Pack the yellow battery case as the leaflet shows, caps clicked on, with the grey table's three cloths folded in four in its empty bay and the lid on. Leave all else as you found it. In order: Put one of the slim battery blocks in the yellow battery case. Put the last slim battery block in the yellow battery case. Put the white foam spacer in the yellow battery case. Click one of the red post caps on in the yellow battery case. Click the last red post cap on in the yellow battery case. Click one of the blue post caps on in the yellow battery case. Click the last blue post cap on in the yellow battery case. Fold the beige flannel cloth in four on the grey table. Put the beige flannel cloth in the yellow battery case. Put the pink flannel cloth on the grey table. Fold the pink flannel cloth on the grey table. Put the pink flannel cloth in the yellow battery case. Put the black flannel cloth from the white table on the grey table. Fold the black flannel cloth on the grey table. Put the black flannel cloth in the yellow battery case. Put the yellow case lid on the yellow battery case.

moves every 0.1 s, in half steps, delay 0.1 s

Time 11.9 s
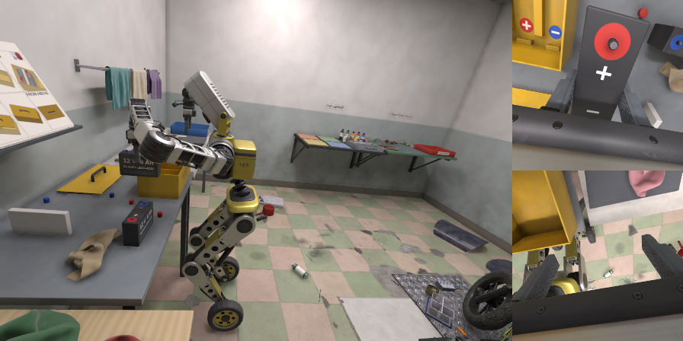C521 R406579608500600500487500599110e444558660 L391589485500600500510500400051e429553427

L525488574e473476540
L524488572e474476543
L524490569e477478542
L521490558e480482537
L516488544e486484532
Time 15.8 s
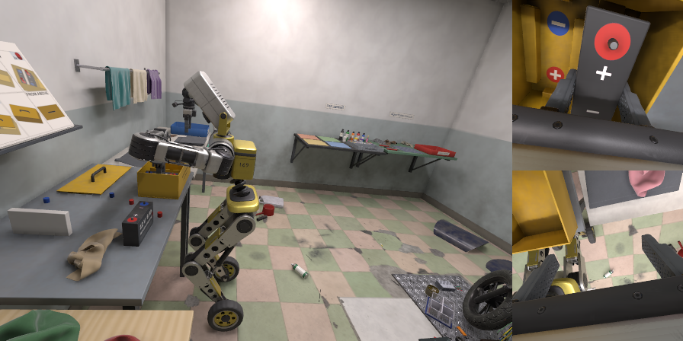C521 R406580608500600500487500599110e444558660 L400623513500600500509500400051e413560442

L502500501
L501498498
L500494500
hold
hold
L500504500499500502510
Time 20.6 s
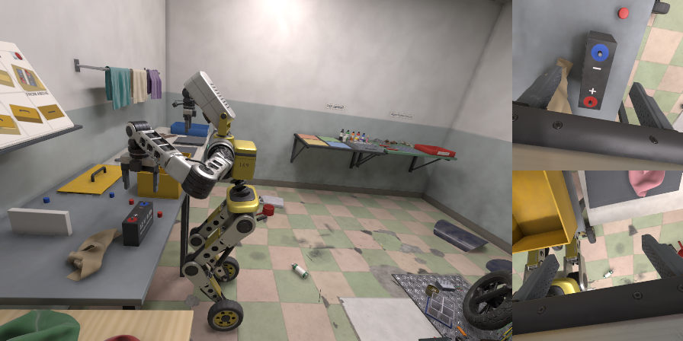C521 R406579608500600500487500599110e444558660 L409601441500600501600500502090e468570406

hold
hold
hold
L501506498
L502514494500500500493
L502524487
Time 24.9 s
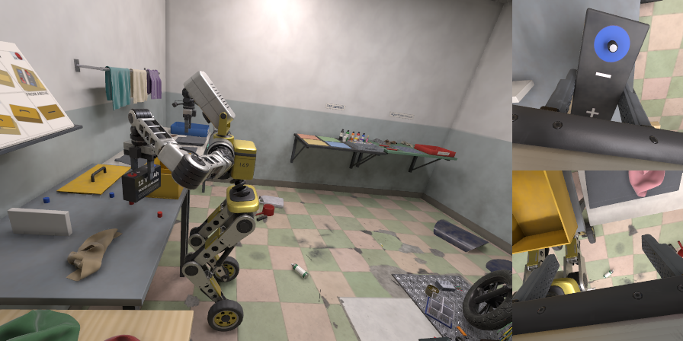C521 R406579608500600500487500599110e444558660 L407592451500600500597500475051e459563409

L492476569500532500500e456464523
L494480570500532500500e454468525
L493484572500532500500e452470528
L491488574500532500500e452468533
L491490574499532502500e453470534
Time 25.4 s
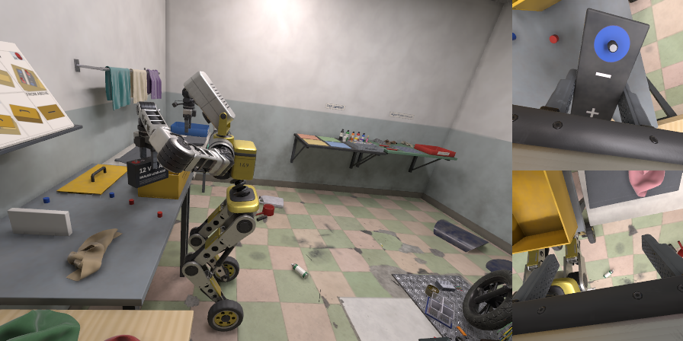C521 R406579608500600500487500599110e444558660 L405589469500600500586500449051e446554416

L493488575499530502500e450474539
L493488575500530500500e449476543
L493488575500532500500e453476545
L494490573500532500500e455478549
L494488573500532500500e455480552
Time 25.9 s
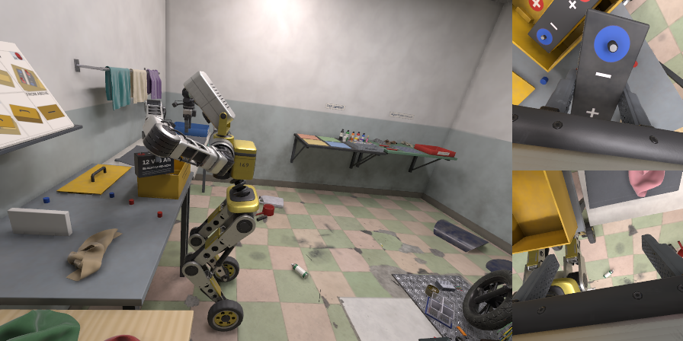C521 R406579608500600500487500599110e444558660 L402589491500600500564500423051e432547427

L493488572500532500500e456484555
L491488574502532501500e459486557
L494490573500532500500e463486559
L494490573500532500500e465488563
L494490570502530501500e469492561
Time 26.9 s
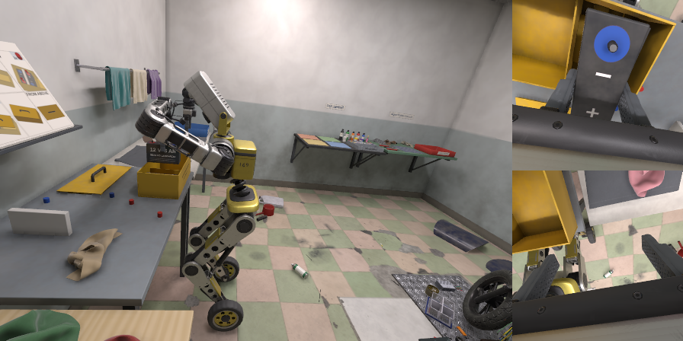C521 R406580608500600500487500599110e444558660 L399589529500600500512500401051e413543459

L501490506500502500500e499498504
Le502496501
hold
L500488500
hold
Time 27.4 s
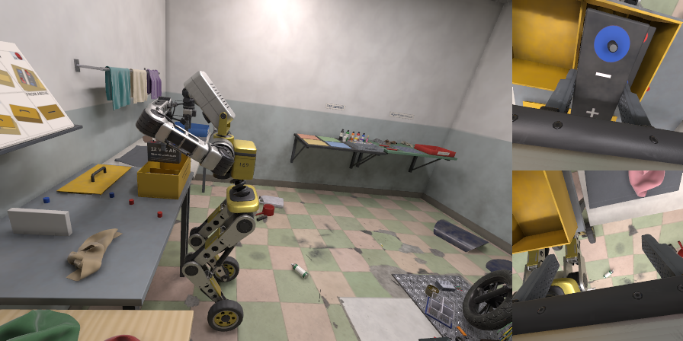C521 R406580608500600500487500599110e444558660 L399589531500600500509500400051e412543461

L500492500
L503496499
L503504499
L502510501
L502518501
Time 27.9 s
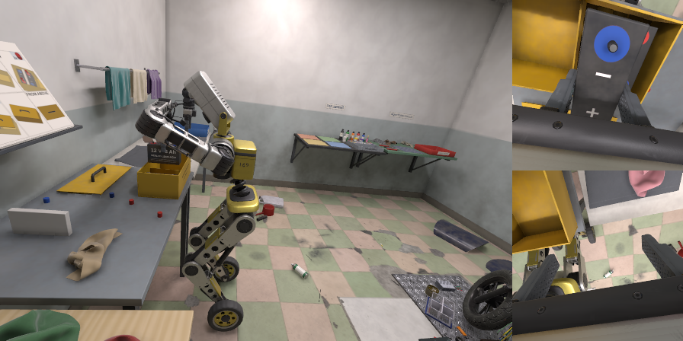C521 R406580608500600500487500599110e444558660 L398591531500600500509500400051e412544460

L503524499
L501532498e495514497
L502538501e495514497
L502540501e492516497
L503540499e492518497
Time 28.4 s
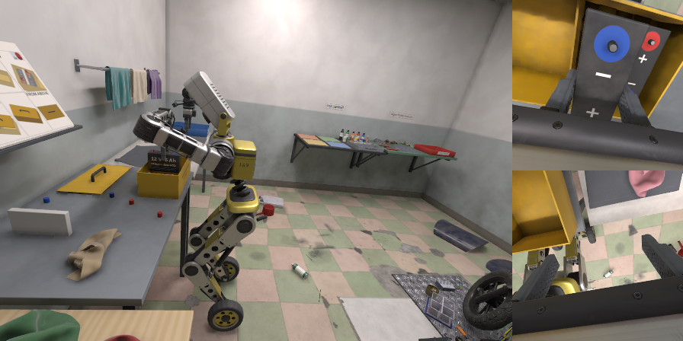C521 R406580608500600500487500599110e444558660 L399603531500600500509500400051e410548460

L503540499e492518497
L503538499e493518500
L502532501e494512501
L502528501e494512501
L503520499e496510499
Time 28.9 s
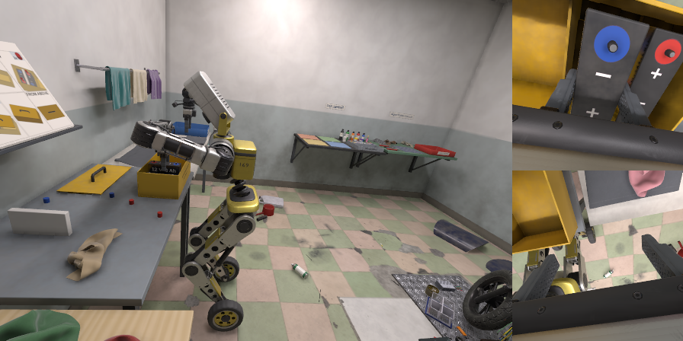C521 R406579608500600500487500599110e444558660 L399616531500600500509500400051e407554460

L503512499e498506499
L501504498e500502500
L502498501
hold
hold
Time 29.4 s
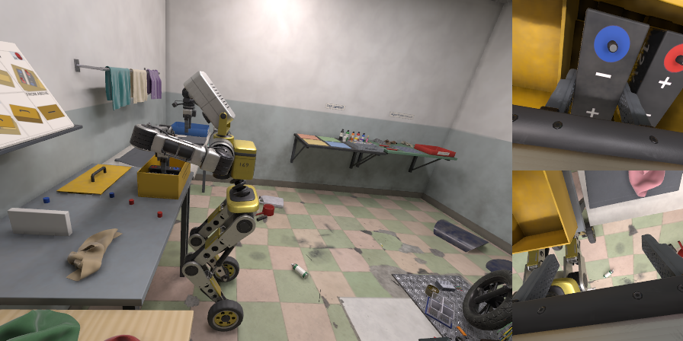C521 R406580608500600500487500599110e444558660 L399622531500600500509500400051e406557460

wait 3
L503488499
hold
hold
L503490499
L503492499
L503498499
L502502501
L502502501
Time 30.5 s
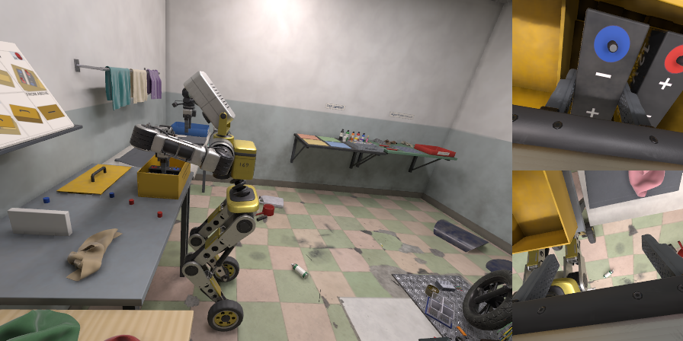C521 R406580608500600500487500599110e444558660 L399622531500600500509500400051e406557460

L503500499
L503498499
hold
hold
L502502501500500500510
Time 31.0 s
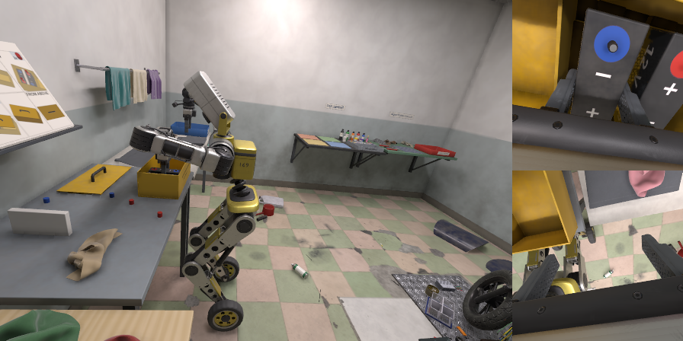C521 R406580608500600500487500599110e444558660 L399625531500600500509500400051e405559460

L502502501500500500507
L503504499
hold
hold
hold
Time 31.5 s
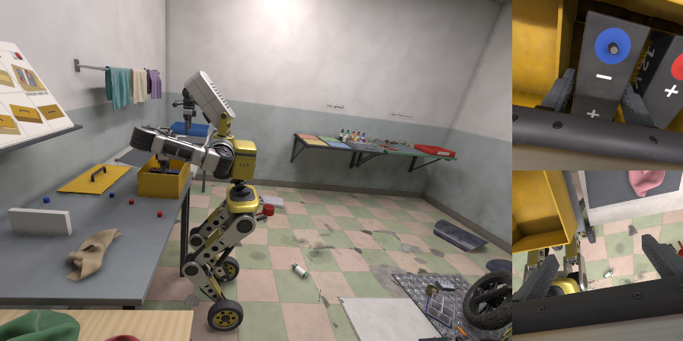C521 R406580608500600500487500599110e444558660 L399625531500600500509500400058e405559460

hold
hold
L498500499
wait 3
L500494500
L500488500
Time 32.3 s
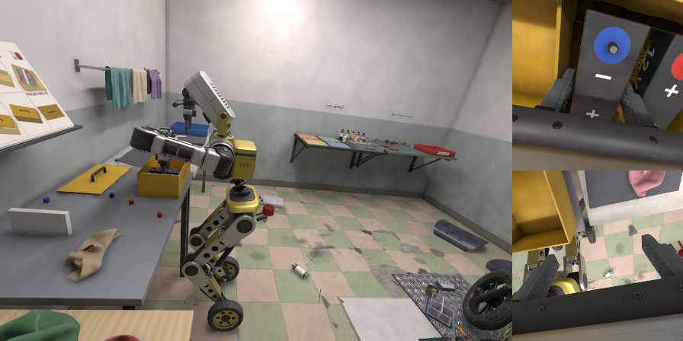C521 R406580608500600500487500599110e444558660 L399625531500600500509500400058e405559460

L502476501
L503462499
L504450498e511470498
L504440501e513466499
L504436501e513468499
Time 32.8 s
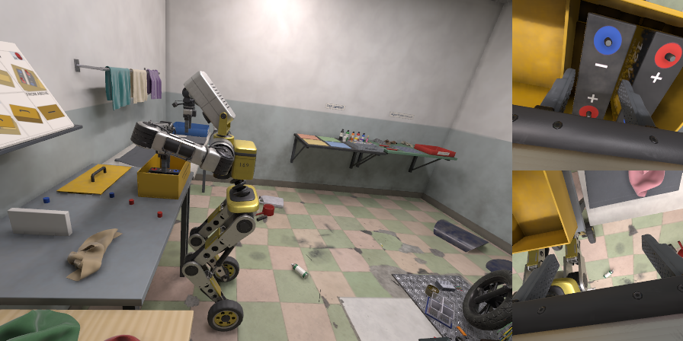C521 R406579608500600500487500599110e444558660 L400617531500600500509500400058e407555459

L506438499e513470499
L504446501
L504458501
L503472499
L500484500
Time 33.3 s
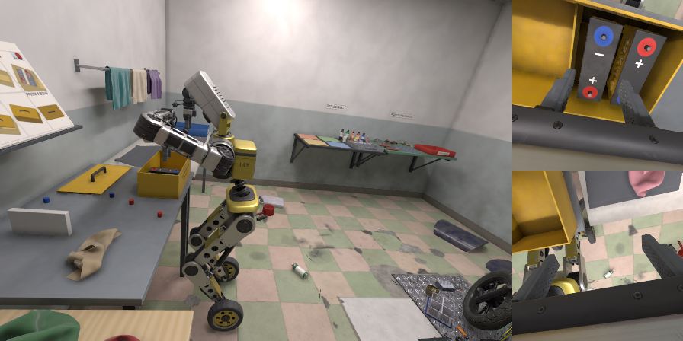C521 R406580608500600500487500599110e444558660 L401601531500600500509500400058e410547459

hold
L500498500
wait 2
L499500497500498500500
L497502493500494500500
L496502488500490500500
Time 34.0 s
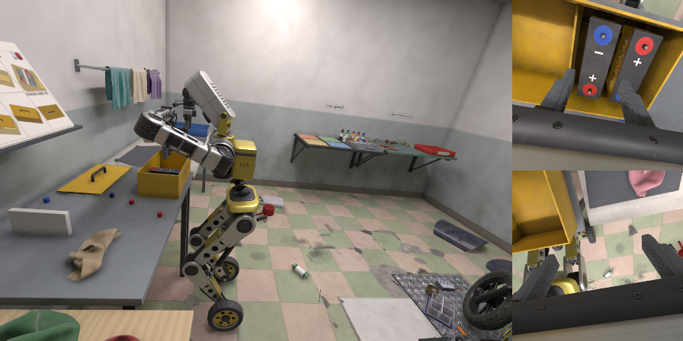C521 R406579608500600500487500599110e444558660 L401599530500600500510500401058e410546459

L496500481500484500500
L493500474500478500500
L492500468500474500500
L490500464500470500500
L490500462500468500497
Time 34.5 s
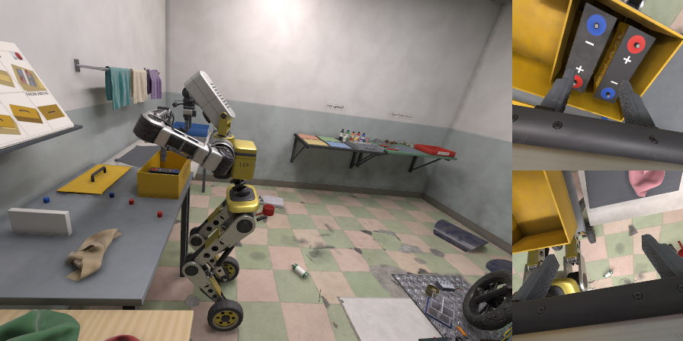C521 R406579608500600500487500599110e444558660 L399599524500600500530500404058e412547454

L490502462500468500500
L491502463500468500500e520496470
L491500463500468500500e522494471
L490500462500468500500
L490500462500468500500
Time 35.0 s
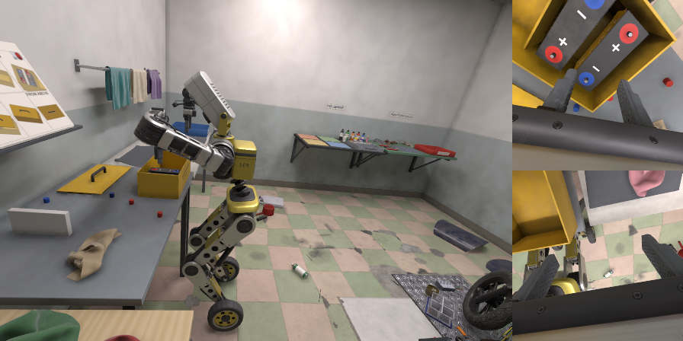C521 R406579608500600500487500599110e444558660 L396600513500600500558500418055e418546445

L491500460498468499500
L491500460498468499500
L490502462500468500500
L490502462500468500500
L491500463500468500497
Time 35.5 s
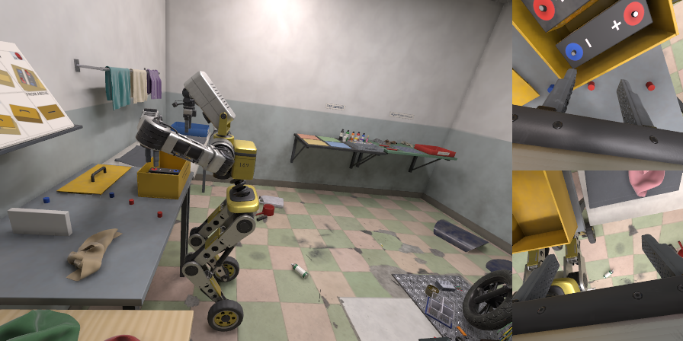C521 R406579608500600500487500599110e444558660 L394600502500600500580500440055e423547437

L490500462500468500500
L490502462499468502500e522498478
L490502462499466502500e522496481
L490500462500468500500
L490500462500468500500
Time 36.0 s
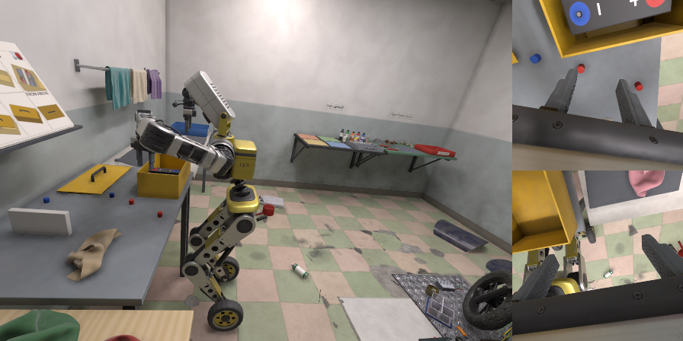C521 R406579608500600500487500599110e444558660 L391600491500600500595500468052e428548431

L490500462500468500500
L490500462500468500500
L490502462500468500497
L490502462500468500500
L487502462502468501500
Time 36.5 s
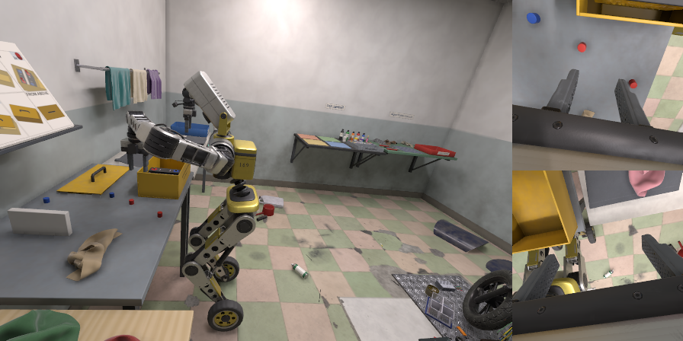C521 R406579608500600500487500599110e444558660 L388601481500600501600500499049e433550425

L482506462502468504500
L478508461504468505500
L475508462506470506500
L474510461506470509500e520508485
L474510461506470509500
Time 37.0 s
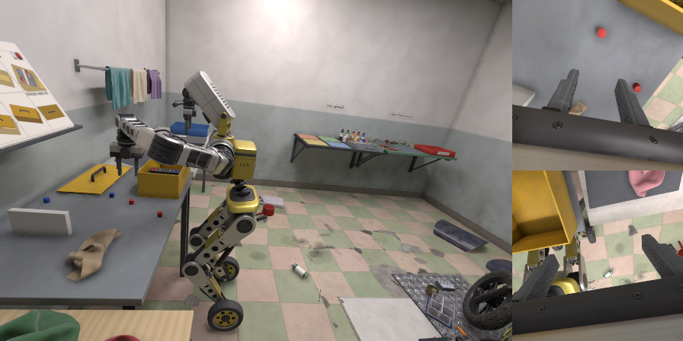C521 R406579608500600500487500599110e444558660 L382602470495600504595504529049e438553420

L472508462506468509500
L472508462506468506500
L474508461506470506500
L474510461506470509500
L474510461506470509500
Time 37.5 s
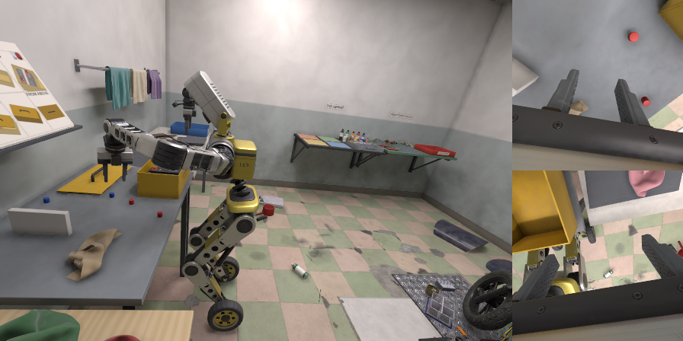C521 R406579608500600500487500599110e444558660 L374605459486599507582507557049e442556417

L472508459504468508500
L472508459504468508500
L474508461507470507500
L474508461507470507497
L475508459506470509500
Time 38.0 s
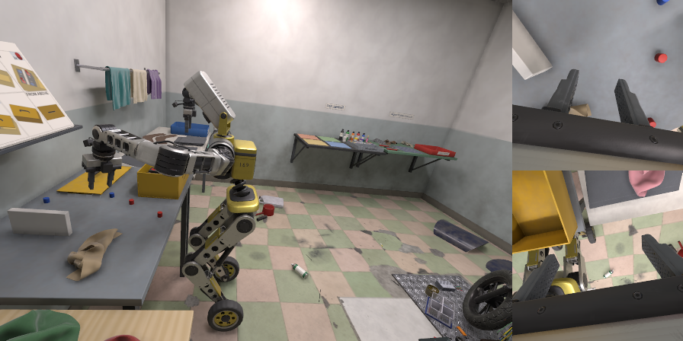C521 R406579608500600500487500599110e444558660 L367607448477597507561508579049e445560414

L474510461506470509500
L472510459506468509500e503498499
L473508458504468508500e503500499
L475506459504470508500e501506498
L475508459507470507500
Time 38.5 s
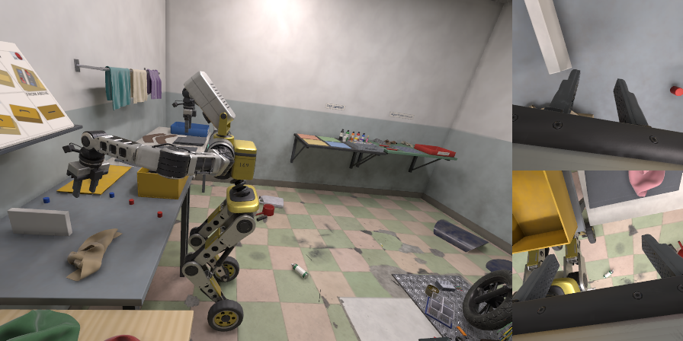C521 R406580608500600500487500599110e444558660 L359610436468595504534507594046e446561414

L475510459507468507500
L474508461506468509500
L474508461504472508500
L477508463506474506500
L481506471504478505500
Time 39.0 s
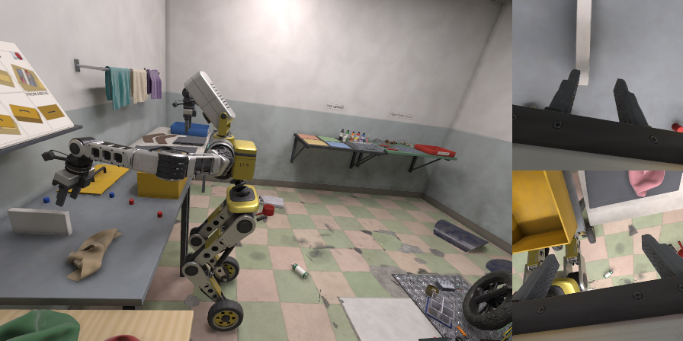C521 R406579608500600500487500599110e444558660 L352612425461592500505502600046e445563414

L486504478501482506500
L491502484502488504500
L495502489502494501500
L496500495
hold
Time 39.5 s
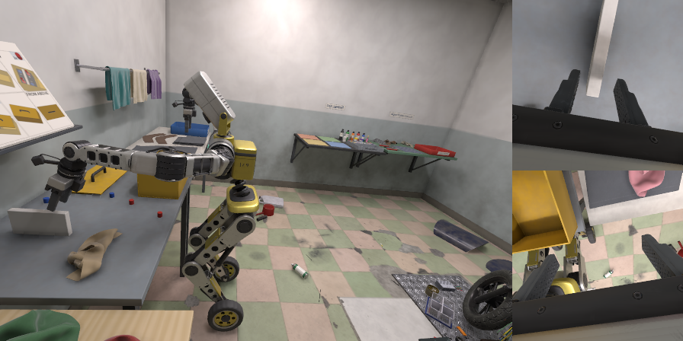C521 R406579608500600500487500599110e444558660 L349613420458591497493500600046e444564414

hold
hold
L494502501
L488506499500500500497
L477510499
L466514497500498500496
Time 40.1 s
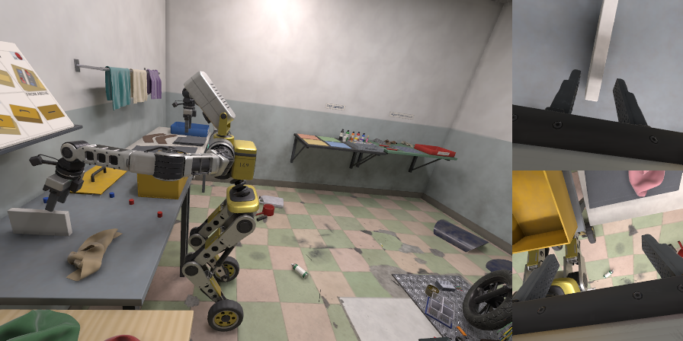C521 R406579608500600500487500599110e444558660 L347614420458591497493500600043e442564415

L458518498
L458520498
L463522497
L471524497
L479520498
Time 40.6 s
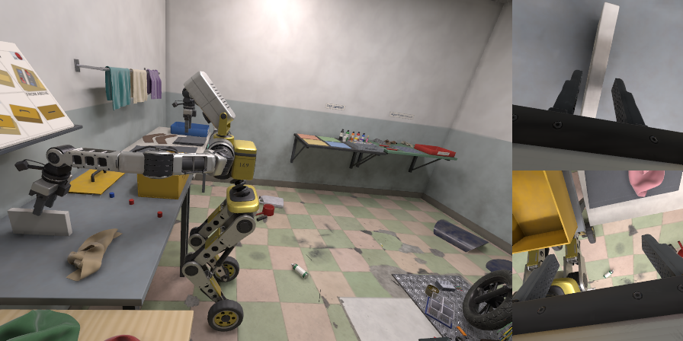C521 R406579608500600500487500599110e444558660 L337619419459591497492500600040e432566420

L489514498499500502497
hold
L500502500
hold
L500500500500500500463
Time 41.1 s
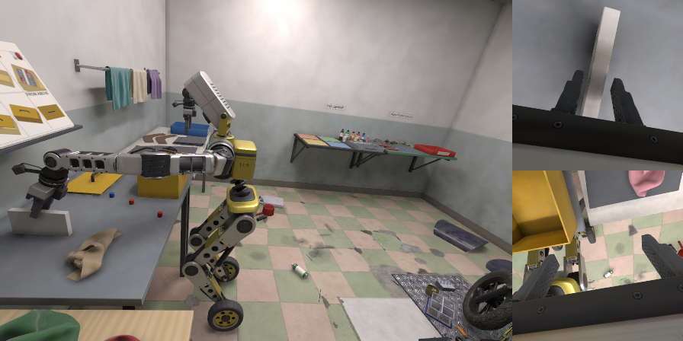C521 R406579608500600500487500599110e444558660 L334622419458591496492500600037e429567422

hold
hold
hold
hold
hold
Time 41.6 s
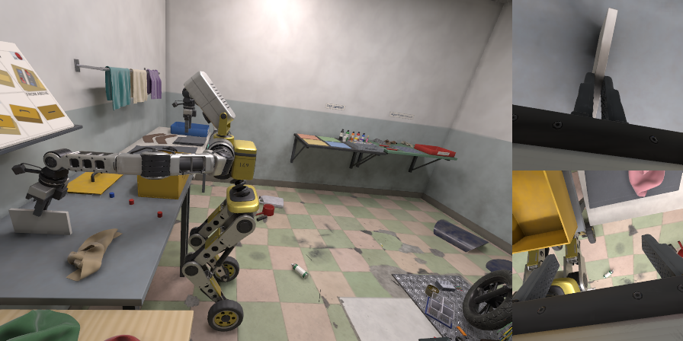C521 R406579608500600500487500599110e444558660 L334622419458591496492500600011e429567422

L502494501
L506488502
L517480504
L529474507
L544472510e542478477
L556470514
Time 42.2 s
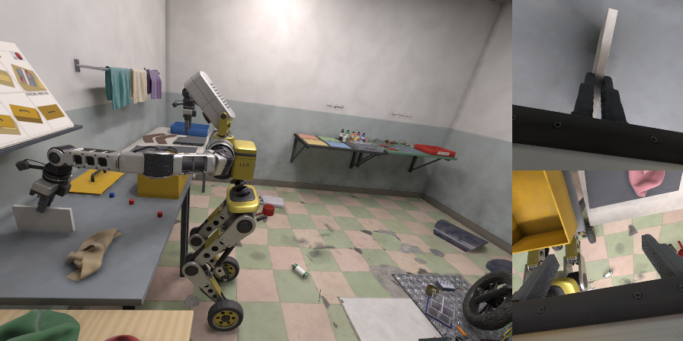C521 R406579608500600500487500599110e444558660 L338618420458591496492500600011e433565419

L563470518
L566472520
L564472524
L560470529
L550470541
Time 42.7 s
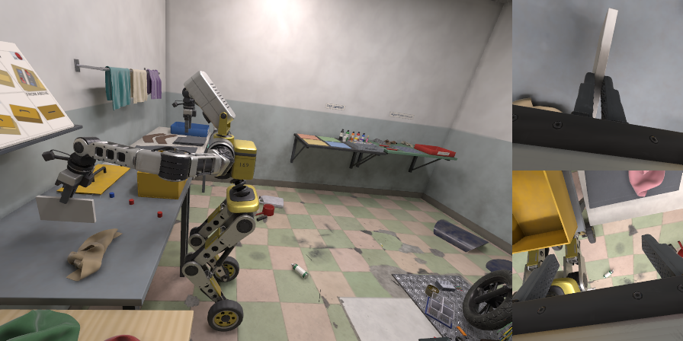C521 R406579608500600500487500599110e444558660 L355610425458590496492500600011e449563412

L540468551
L534466557
L532466560
L531468562
L531466562e500476507
